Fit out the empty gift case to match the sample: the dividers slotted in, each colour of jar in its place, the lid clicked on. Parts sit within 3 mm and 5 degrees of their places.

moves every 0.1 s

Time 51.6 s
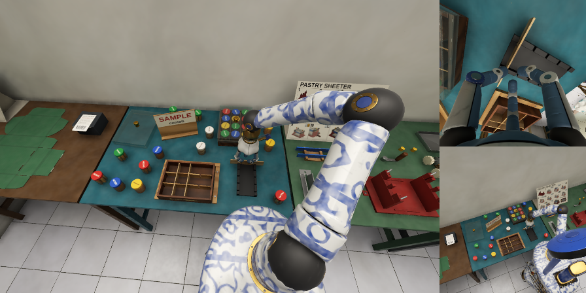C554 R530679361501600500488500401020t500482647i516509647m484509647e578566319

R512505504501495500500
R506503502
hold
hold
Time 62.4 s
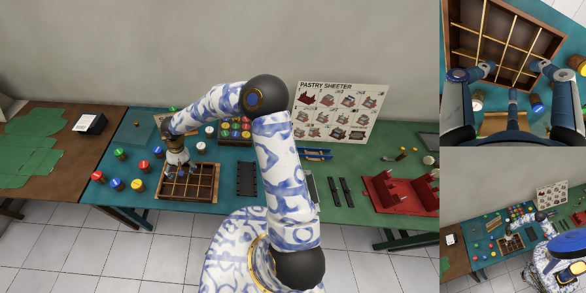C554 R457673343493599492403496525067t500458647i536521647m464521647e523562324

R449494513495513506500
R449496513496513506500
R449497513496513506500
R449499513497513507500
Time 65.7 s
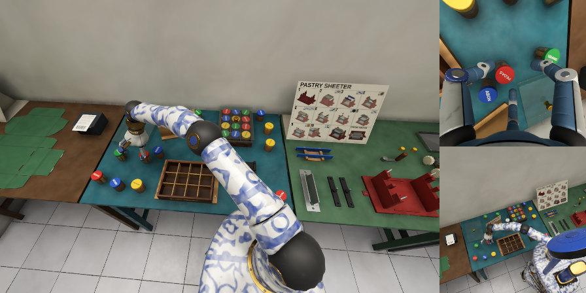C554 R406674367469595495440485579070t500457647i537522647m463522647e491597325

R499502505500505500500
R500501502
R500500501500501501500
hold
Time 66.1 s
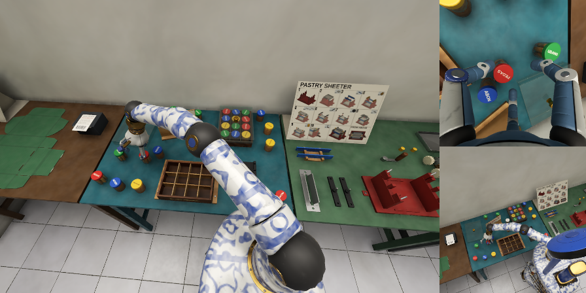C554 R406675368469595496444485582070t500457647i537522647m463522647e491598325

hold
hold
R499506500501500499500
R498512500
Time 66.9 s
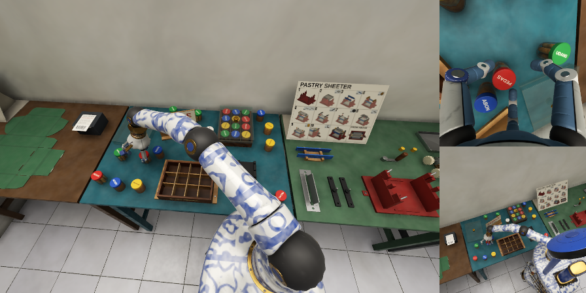C554 R405682368469595497444485582070t500457647i537522647m463522647e489602325

hold
hold
R500500500
hold
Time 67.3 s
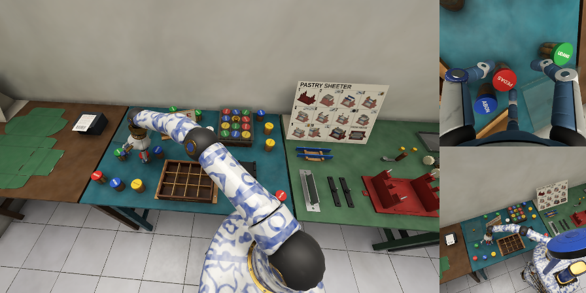C554 R405683368469595497444485582070t500457647i537522647m463522647e489603325

Rt500510500m506496500
hold
Rt500509500
Rt500504500m506497500
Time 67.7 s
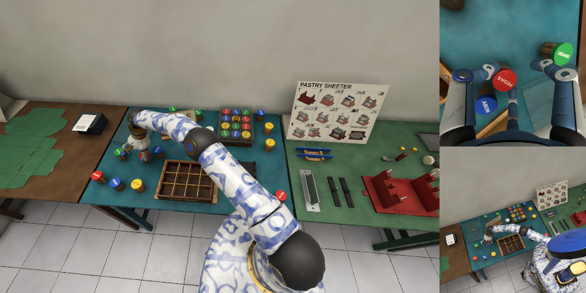C554 R405683368469595497444485582059t500467647i537522647m468518647e489603325

Rm506497500
Rm506497500
Rm506496500
Rt500503499m505495500
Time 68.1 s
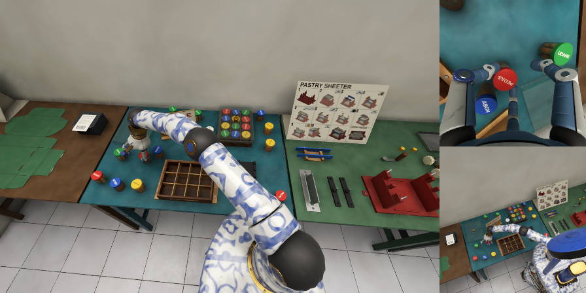C554 R405683368469595497444485582056t500467647i537522647m473517647e489603325

Rt500504499m505494499
Rt500505498m506492498
Rt500506498m507490497
Rt500507498m506489497
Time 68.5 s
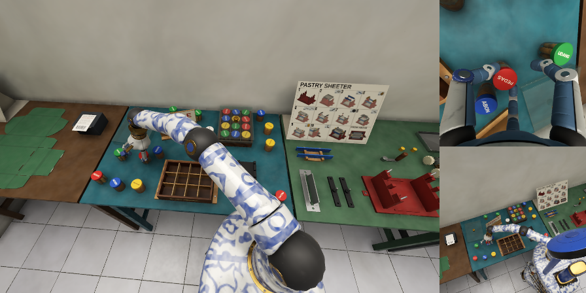C554 R405683368469595497444485582055t500467647i537522647m474516648e489603325

hold
R500498500
R501490499t500502500m503498499
R503481496500499500500t500503500m504498498
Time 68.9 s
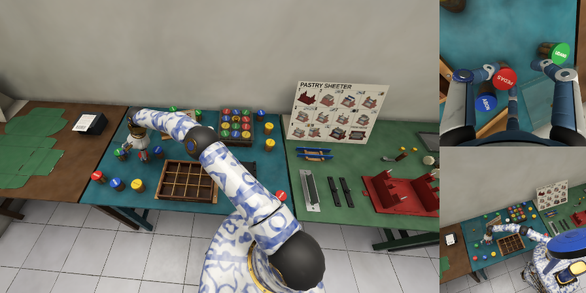C554 R406680368469595497444485581056t500466647i537522647m474516648e489601325

R510477487500496500500t500505500e517470505
R518476478500494500500t500507499m505495498
R525479470500492500500t500508498m505493497
R529483466499491500500t500508497m506490497
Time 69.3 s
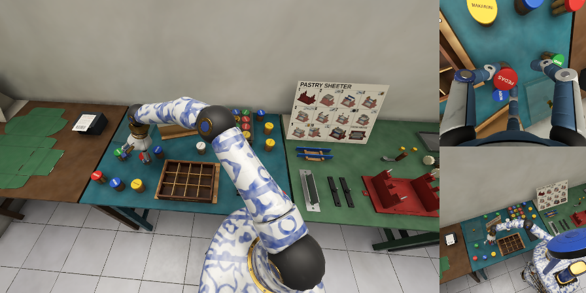C554 R414671357469595495437484576055t500468647i537522647m474517647e499584327

R530487463499491500500
R531491463499491499500
R531494462499490499500
R530495462499490499500
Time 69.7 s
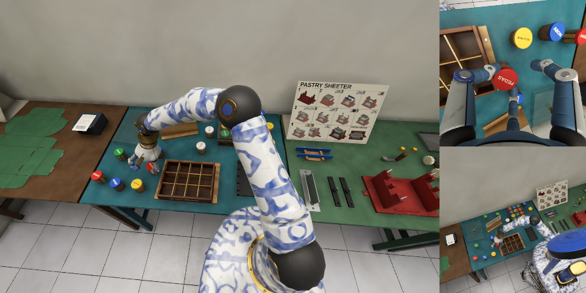C554 R428667341471595491427484566054t500468647i537522647m474517647e511569324

R528497465499491500500
R525500468499493500500
R522502473499494499500
R518503479499495499500
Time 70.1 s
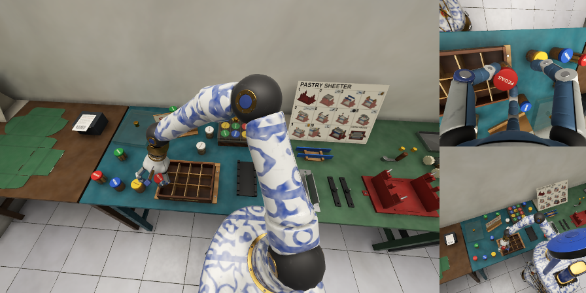C554 R438667329472595488421484559054t500468647i537522647m474517647e519560320

R512505485499497500500
R507505491499498500500
R503503495
hold
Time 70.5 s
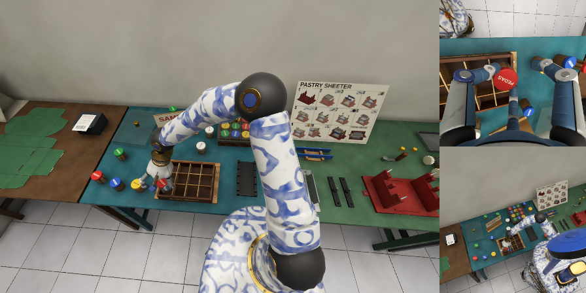C554 R441669325472595486419484557054t500468647i537522647m474517647e520559320

hold
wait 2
R500502502499500497500
R500505503498500496500
R499511503499500497500
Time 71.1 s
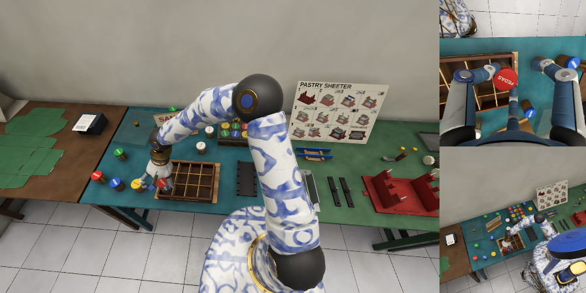C554 R441670326475596485419488557054t500468647i537522647m474517647e519560321

R500517501e495511508
R500518500e496511508
R500517500e495509505
R500514499
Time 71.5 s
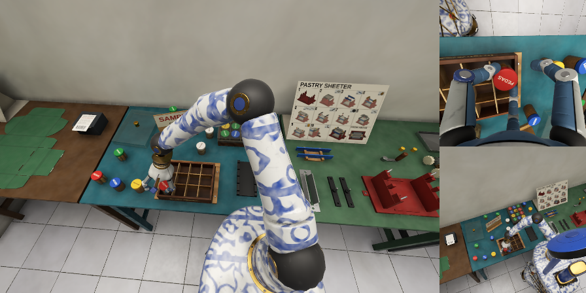C554 R441678326476596485419489557054t500468647i537522647m474517647e516565324

R501510499
R501505500
hold
hold
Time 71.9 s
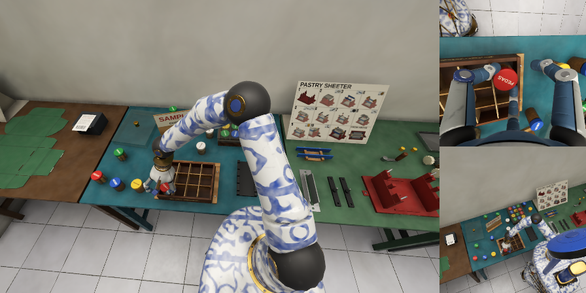C554 R441681326476596485419489557054t500468647i537522647m474517647e515566324

hold
hold
R499501500
R498502501
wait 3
Rt500501500m501498500
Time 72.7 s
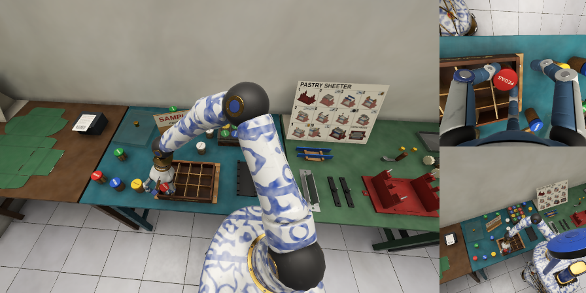C554 R441681326476596485419489557054t500468647i537522647m474517647e515567325

Rt500501500m501500500
Rt500499500i501501500m499500500
Rt500499500i502501500m499500500
R500499500t500498500i503502500m498500500
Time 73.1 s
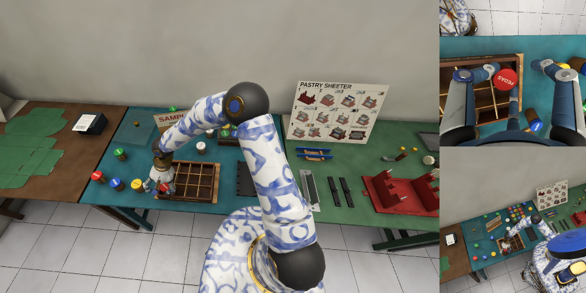C554 R441681326476596485419489557057t500466647i538522646m473518647e515567325

R500498500t500497500i503502500m497501500
R500498500t500491499i506503500m489505499
R500497500i504502500m491504499
R500495500t500494500i502501500
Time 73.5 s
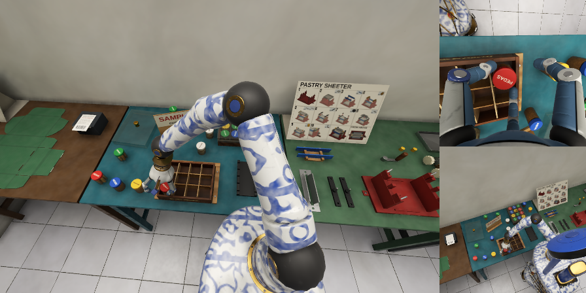C554 R441680326476596485419489557071t500459646i542525647m465521647e515566324

R500492499i498499500m497500500
R497486500i497498500
R491481501i496497500
R475483503500502501500i496497500
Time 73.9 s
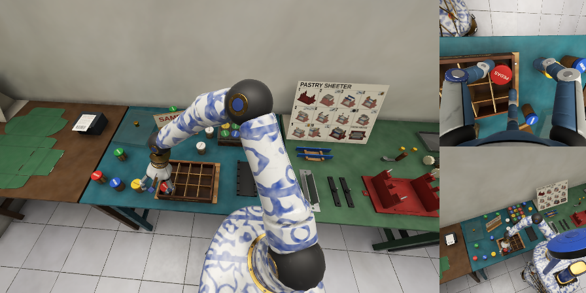C554 R440676326476596485419489557073t500457647i541524647m463522647e516564323

R459487505500503501500i497498500
R450492506500503501500
R447495506500503501500
R446497506501503501500
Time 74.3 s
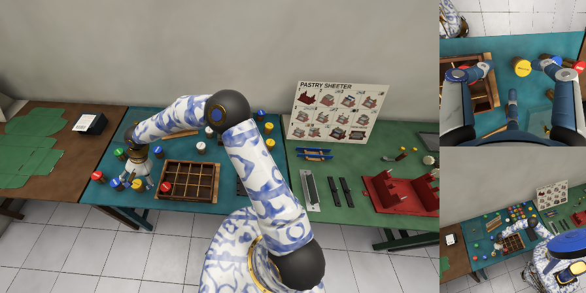C554 R419671328475596485421488561071t500457647i538521647m462521647e503571321

R445499506501504502500
R447502507501504502500
R451503507501504502500
R458505505
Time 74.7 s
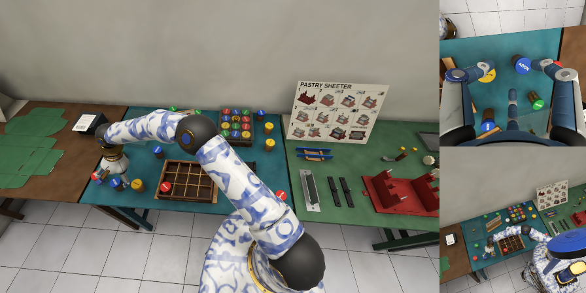C554 R396671331473595487425487564070t500457647i538521647m462521647e486585317

R466506504502502501500
R476507503502502501500
R485507502
R493505502
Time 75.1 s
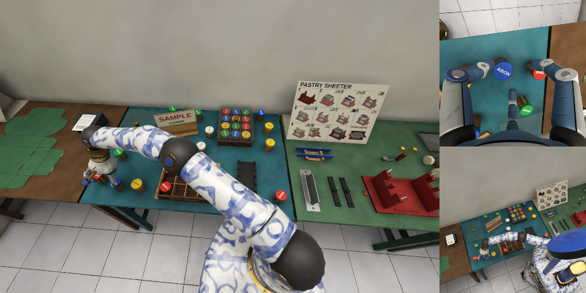C554 R384673332472595489426486566070t500457647i538521647m462521647e477597311

R498502501
hold
hold
hold
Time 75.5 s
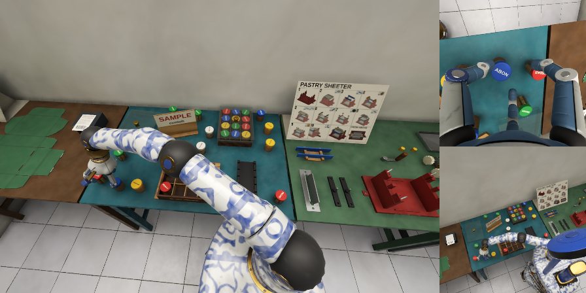C554 R384674332471595489426485566070t500457647i538521647m462521647e476598311

R501505498500500501500
R501511495
R501514497
R500514499
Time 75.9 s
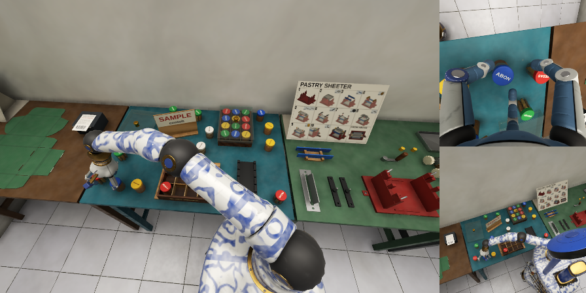C554 R384678331471595489426485566070t500457647i538521647m462521647e477599312

R500513500
R500510500
R500505500
hold
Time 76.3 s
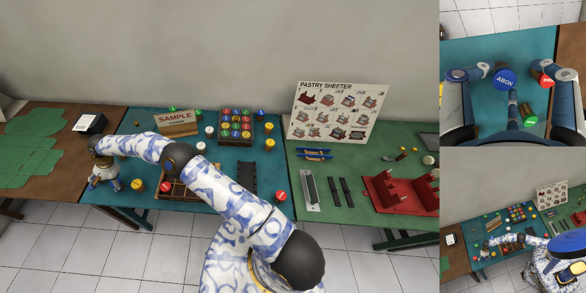C554 R384682331471595489426485566070t500457647i538521647m462521647e476601312

hold
hold
Rt500511500m507496500
hold
hold
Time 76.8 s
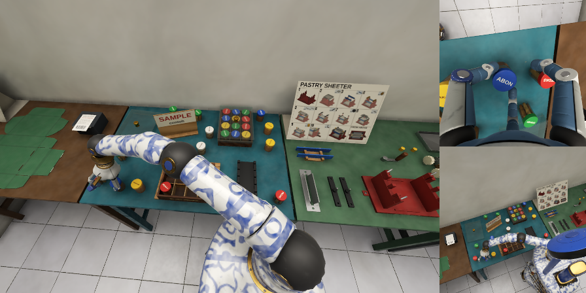C554 R384682331471595489426485566060t500466647i538521647m468519647e476601312

Rm507496500
Rm507496500
Rm507496500
Rt500502499m507496499
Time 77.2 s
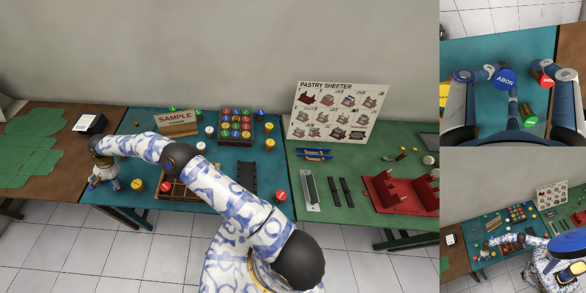C554 R384682331471595489426485566056t500466647i538521647m473517648e476601312

Rt500503499m508494498
Rt500505498m508493497
Rt500507498m507491497
Rt500509498m506490497
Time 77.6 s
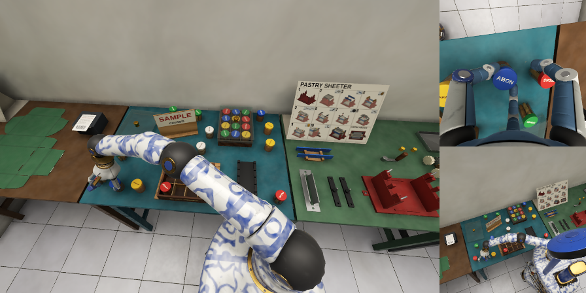C554 R384682331471595489426485566055t500466647i538521647m475516647e476601312

Rt500510498m505489497
R501497500
R501488500
R504477500500499500500
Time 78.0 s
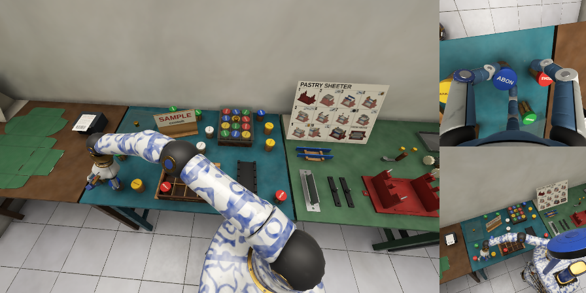C554 R384679331471595489426485566055t500467647i538521647m474516647e476600312

R513467501500496500500e516474510
R524463503500493500500
R536465505500492500500
R545470506499491500500
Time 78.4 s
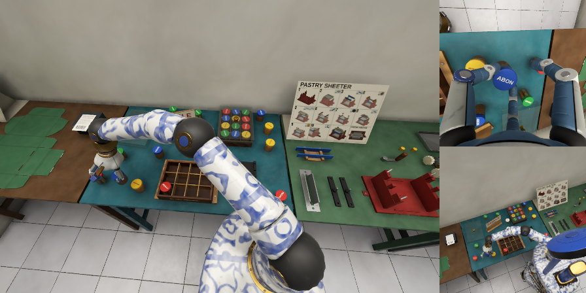C554 R396665333471595487420484558055t500467647i538521647m474516647e487585317

R550477506499491500500
R553483507499491499500
R554488506499490499500
R554492506499490499500
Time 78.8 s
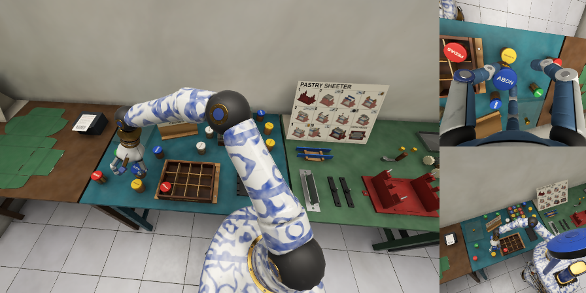C554 R416658335473595483414484548055t500467647i538521647m474516647e506571323

R553498507499491499500
R550502506500492499500
R542506505500493499500e531495507
R532510504499495499500
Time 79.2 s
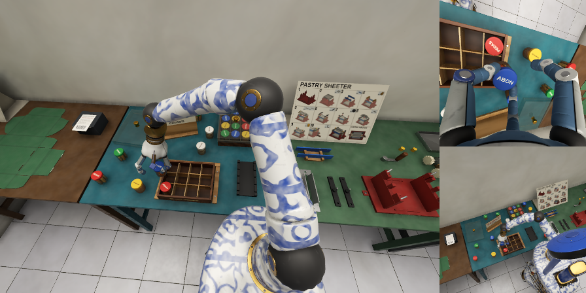C554 R438660338476595480408484537055t500467647i538521647m474516647e521565326

R520512503499497500500
R511512502500498500500
R505508500500499499500
hold
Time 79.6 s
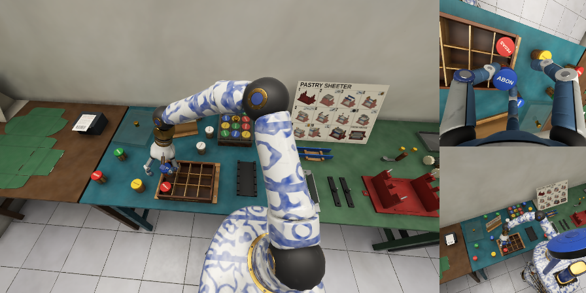C554 R443664338477595479407485534055t500467647i538521647m474516647e525566327

hold
R500499500
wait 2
R498502500499500499500
R496505500499500498500
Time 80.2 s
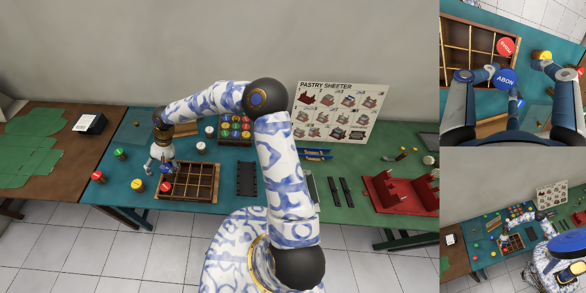C554 R443664338477595479407486535055t500467647i538521647m474516647e524567328

R497514500
R499523500
R500527500
R500526500
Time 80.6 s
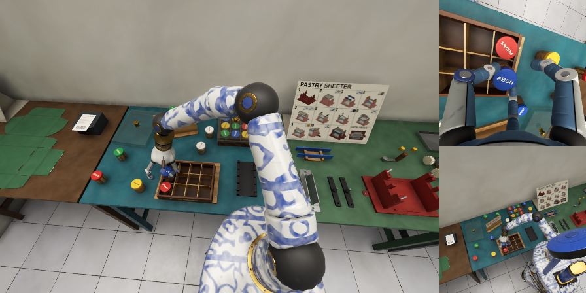C554 R442673338479595478407487535055t500467647i538521647m474516647e521571330

R500522500
R500515500
R500508500
hold
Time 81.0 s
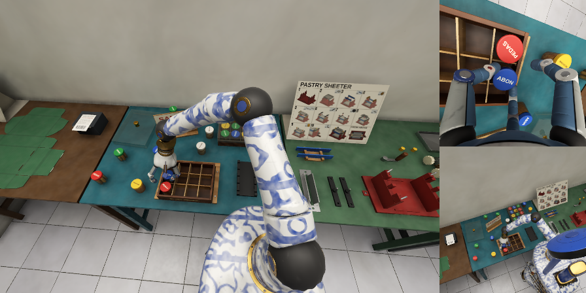C554 R442680338478595478407487535055t500467647i538521647m474516647e520575331

hold
hold
hold
R501501500
R501502499
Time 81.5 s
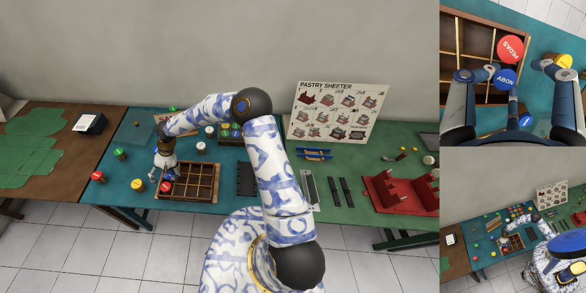C554 R442680338478595478407487535055t500467647i538521647m474516647e520575332

R500502499
hold
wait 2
Rt500501500m501499500
Rt500501500m501500500
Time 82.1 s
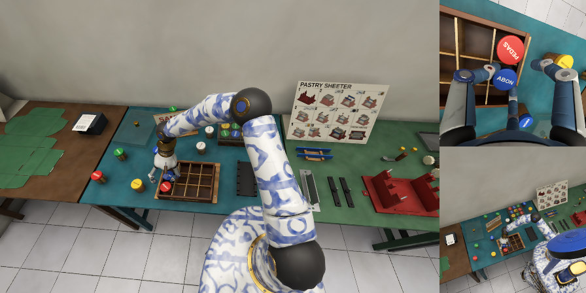C554 R442681338478595478407487535055t500467647i538521647m474516648e519576332

Rt500499500i501501500m499500500
Rt500498500i502501500m499500500
R500499500t500498500i503502500m498500500
R500498500t500497499i503502500m498501499
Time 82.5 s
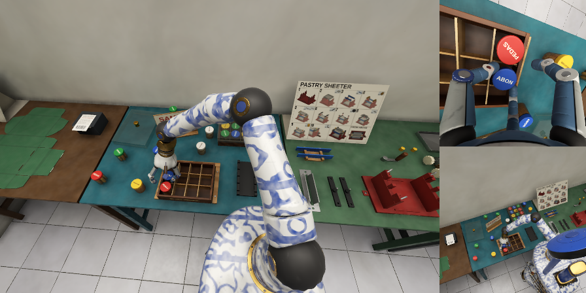C554 R442681338478595478407487535059t500465647i539522647m472517648e519575332

R500497500t500492499i506504500m490505499
R501497500i504502500
R501495500i502501500
R500492500i499499500m497501499
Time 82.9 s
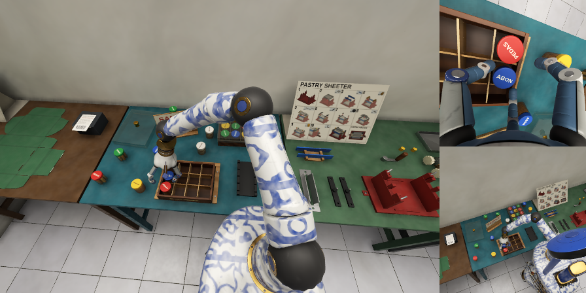C554 R442679338478595478407487535074t500457646i543525647m463522647e520575331

R498487502i497498500
R496482507500502500500i496498500
R490482520500507500500i496498500
R483486533500512500500i496498500
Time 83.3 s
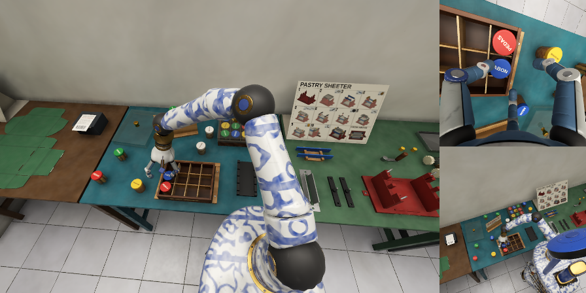C554 R440673341478595479408487537072t500457646i541523647m463522646e520573330

R477492541500515501500
R476496545501516501500
R476500544501516501500
R478503541501515500500
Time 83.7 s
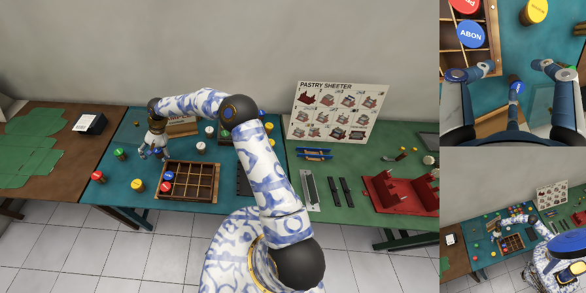C554 R429670361473595485420486559070t500457646i538522647m463522646e511582332

R482505535501513500500
R485506528502511501500
R489507519502507501500
R493508512501504500500
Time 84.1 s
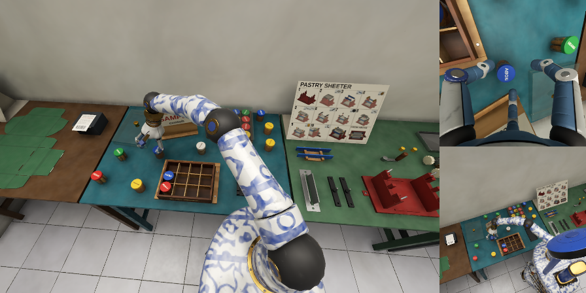C554 R422672373471595490430486570070t500457646i538522647m463522646e503592331

hold
R499502502
hold
hold
